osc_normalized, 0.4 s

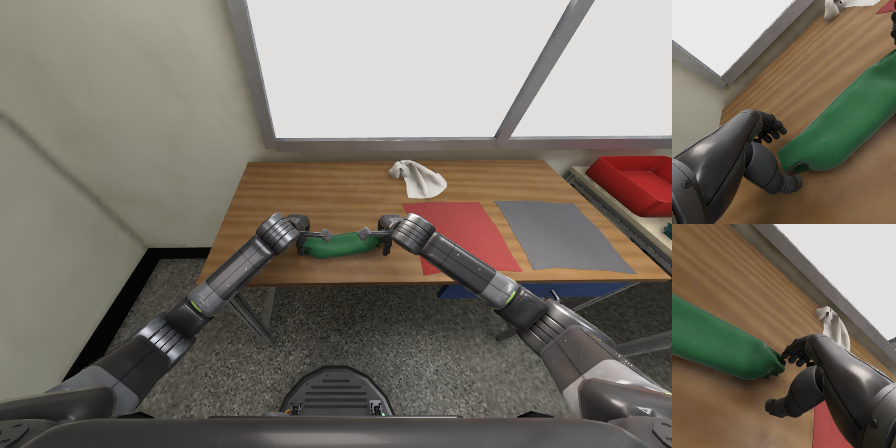R 493 -150 882, 9 0 -100, 100 1 9, 70, tips 15 4 125, 21 90 126, 4 89 125, -13 90 121, -27 91 109. L 491 100 884, 9 -1 -100, -99 6 -9, 70, tips 15 -5 124, 21 -89 125, 4 -89 125, -13 -89 122, -28 -90 109. Base. Head 0 49. Camera 73 -1 1445, 65 0 -76, 0 -100 0

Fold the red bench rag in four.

[-0.110, -0.004, 0.255, -0.012, 0.117, 0.028, -0.45, 0.000, 0.000, 0.000, 0.000, 0.000, 0.000, 0.000, 0.000, 0.000, 0.000, 0.000, 0.000, 0.000, 0.000, 0.000, -0.115, 0.064, 0.252, -0.001, 0.121, 0.028, -0.45, 0.000, 0.000, 0.000, 0.000, 0.000, 0.000, 0.000, 0.000, 0.000, 0.000, 0.000, 0.000, 0.000, 0.000, 0.000, 0.000, 0.000, 0.000, 0.000, 0.000]
